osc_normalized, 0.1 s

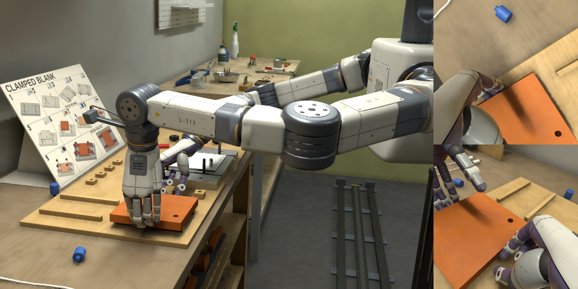R 616 123 40, -9 49 -87, 97 23 3, 3, tips 15 34 124, 16 59 125, 6 44 74, -10 40 66, -21 39 60. L 663 239 81, -9 -69 -72, -9 -71 70, 96, tips 15 11 123, 21 -105 125, 4 -107 125, -12 -105 121, -28 -103 103. Base. Camera 493 1222 494, 2 -96 -29, -100 -3 3

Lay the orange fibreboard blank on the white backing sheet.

[0.001, 0.001, 0.064, 0.000, 0.000, 0.000, 0.88, 0.000, 0.000, 0.000, -0.001, 0.006, 0.002, 0.000, 0.000, 0.000, 0.000, 0.000, 0.000, 0.000, 0.000, 0.000, 0.002, 0.001, 0.065, 0.000, 0.000, 0.000, -0.80, 0.000, 0.000, 0.000, 0.000, 0.000, 0.000, 0.002, 0.006, -0.001, 0.000, 0.000, 0.000, 0.000, 0.000, 0.000, 0.000, 0.000, 0.000]
